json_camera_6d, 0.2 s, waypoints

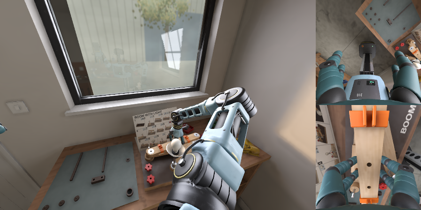R 122 258 719, 0 90 44, 41 40 -82, 43, tips 19 -28 130, 19 31 131, -19 31 131, -19 -28 131. L -343 64 148, 0 90 44, 46 -39 80, 112, tips 19 66 131, 19 -66 131, -19 -66 131, -19 66 131. Base. Camera 1525, 0 -90 -44
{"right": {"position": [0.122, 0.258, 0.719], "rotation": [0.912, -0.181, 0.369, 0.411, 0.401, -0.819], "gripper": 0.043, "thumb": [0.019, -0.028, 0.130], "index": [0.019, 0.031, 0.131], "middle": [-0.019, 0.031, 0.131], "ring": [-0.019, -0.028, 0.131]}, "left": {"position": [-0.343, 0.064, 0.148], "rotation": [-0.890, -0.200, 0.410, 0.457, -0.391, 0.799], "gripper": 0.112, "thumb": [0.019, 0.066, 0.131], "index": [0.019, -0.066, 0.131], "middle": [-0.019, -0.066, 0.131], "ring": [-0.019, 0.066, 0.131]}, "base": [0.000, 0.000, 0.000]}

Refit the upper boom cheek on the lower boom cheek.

{"right": {"position": [0.117, 0.251, 0.744], "rotation": [0.958, -0.127, 0.256, 0.286, 0.426, -0.859], "gripper": 0.028, "thumb": [0.019, 0.004, 0.117], "index": [0.019, -0.016, 0.106], "middle": [-0.019, -0.016, 0.106], "ring": [-0.019, 0.018, 0.106]}, "left": {"position": [-0.343, 0.064, 0.147], "rotation": [-0.890, -0.201, 0.410, 0.457, -0.392, 0.799], "gripper": 0.112, "thumb": [0.019, 0.066, 0.131], "index": [0.019, -0.066, 0.131], "middle": [-0.019, -0.066, 0.131], "ring": [-0.019, 0.066, 0.131]}, "base": [0.000, 0.000, 0.000]}
